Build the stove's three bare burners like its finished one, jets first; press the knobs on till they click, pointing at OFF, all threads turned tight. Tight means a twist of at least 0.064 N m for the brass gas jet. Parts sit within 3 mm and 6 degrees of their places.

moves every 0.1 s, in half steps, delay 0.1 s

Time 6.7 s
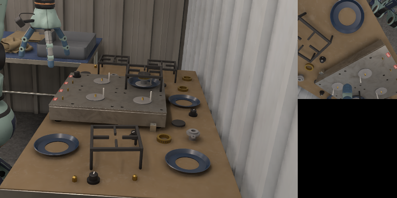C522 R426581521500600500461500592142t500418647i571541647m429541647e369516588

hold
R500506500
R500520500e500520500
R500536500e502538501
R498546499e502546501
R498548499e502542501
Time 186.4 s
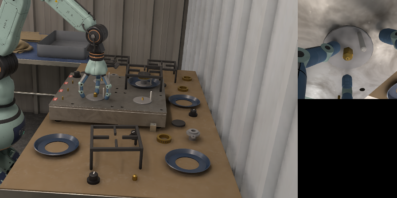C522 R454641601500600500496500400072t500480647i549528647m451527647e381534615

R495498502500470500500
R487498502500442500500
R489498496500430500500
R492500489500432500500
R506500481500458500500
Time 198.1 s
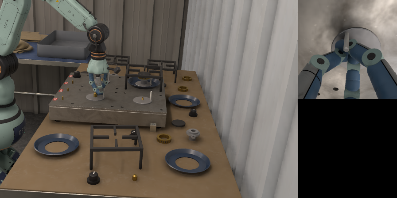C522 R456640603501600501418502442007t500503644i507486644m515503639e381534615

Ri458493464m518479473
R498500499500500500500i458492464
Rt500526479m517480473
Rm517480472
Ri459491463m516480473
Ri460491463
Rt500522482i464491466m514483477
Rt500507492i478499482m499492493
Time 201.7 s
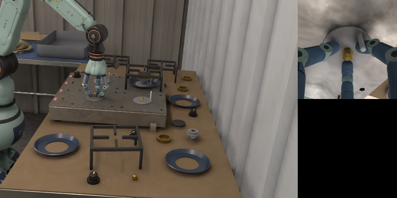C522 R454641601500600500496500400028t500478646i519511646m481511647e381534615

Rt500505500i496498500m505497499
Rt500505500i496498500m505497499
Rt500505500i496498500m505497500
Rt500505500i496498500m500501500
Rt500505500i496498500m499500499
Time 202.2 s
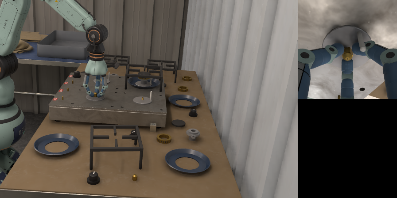C522 R454641601500600500496500400014t500487647i514508646m486508647e381534615

Rt500499500i496498500
Ri498499500
Rt500513493i486492491m516491491
Rt500523487i475486481m527485482
Rt500521488i477487482m525486484
Rt500523486i474485479m527484480
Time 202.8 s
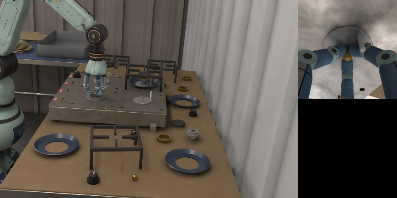C522 R454641601500600500496500400008t500489646i509506646m487507646e381534615

Rm527484480
Rt500523485i473484478m528483479
Rt500524485i473484477m528483478
Ri472484476m529483477
Rt500525484i471484476
R500498500500504500500t500525483i471483475m530482476
R500498500500512500500t500526483i470483474m531482475
R500498500500516500500t500526482m531481474
R500498500500518500500t500527482i469482473m532481474
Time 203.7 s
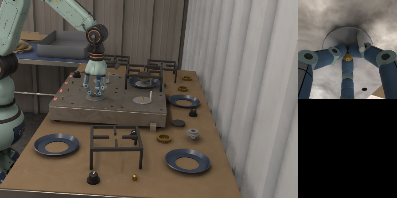C522 R454641601500600500490500401007t500490646i509506646m488507646e381534615

R500498500500518500500i469482472m533481473
R500498500500518500500t500528481i468482471m533480472
R500498500500518500500t500528480i468481470m534480471
R500498500500518500500i467481469m534479470
R500498500500518500500t500529479m535479469
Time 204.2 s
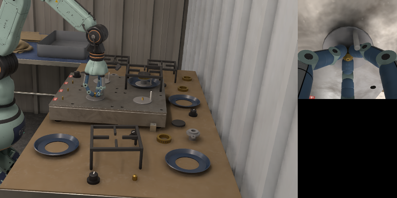C522 R454641601500600500473500404007t500491646i509506645m488508645e381534615

R500498500500518500500i466480468m535479468
R500498500500518500500
R500498500500518500500
R500498500500518500500
R500498500500518500500
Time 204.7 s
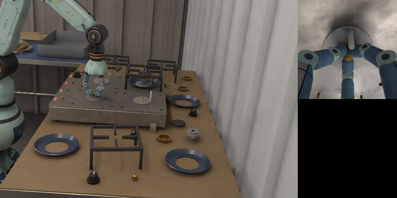C522 R454641601500600500457500410007t500491646i509506645m488508645e381534615

R500498500500518500500
R500498500500518500500
R500498500500518500500
R500498500500518500500
R499498502500518500500
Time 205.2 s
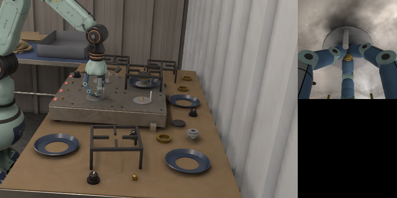C522 R454641601500600501442500419007t500491646i509506646m488508645e381534615

R499498502500518500500
R500498500500518500500
R500498500500518500500
R500498500500518500500t501529479i465482468m534478468
R500498500500518500500
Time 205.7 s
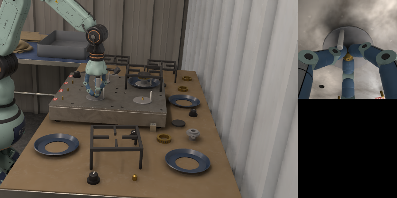C522 R454641601500600501429500430007t500491646i510505646m489508645e381534615

R499498502500518500500
R499498502500518500500
R499498502500514500500
R499498502500508500500
hold
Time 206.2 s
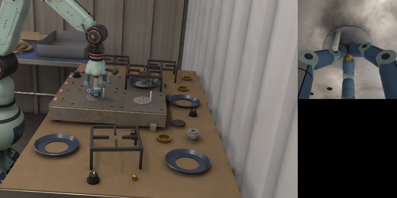C522 R454641601500600501419500441007t500491646i510505646m489509645e381534615

hold
Rt501523485i471486478m527481478
Rt500508496i489495494m510493494
Rt500499500i501500500m499500500
Rt500497500i502501500m497501500
Rt500495500i503502500m496502500
Rt500489499i507505499m492503500
Rt500491500i507505499
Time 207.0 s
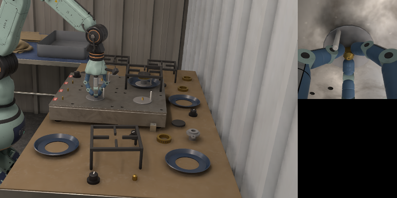C522 R454641601500600501419500442014t500487646i513507646m486510646e380534615

Ri505503500m497500500
Rt500499501i502501501m500499501
Ri500500501
hold
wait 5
R500500500500466500500
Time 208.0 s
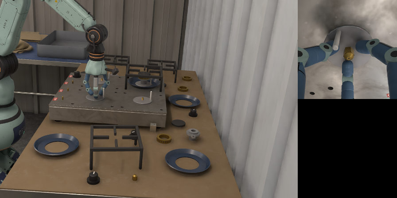C522 R454641601500600501419500442028t500478647i519511647m481511647e381534615

R500500500500432500500
R500500500500422500500
R500500500500422500500
R500500500500422500500
R500500500500426500500
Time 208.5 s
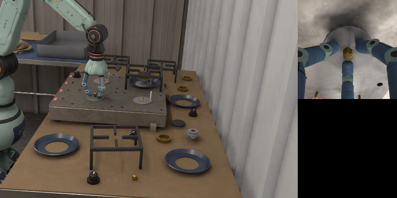C522 R454641601500600500469500405028t500478647i519511647m481511647e381534615

R500500500500456500500
R500500500500486500500
hold
hold
Rt500501500i512507500m488506500
Ri515509502m485508502
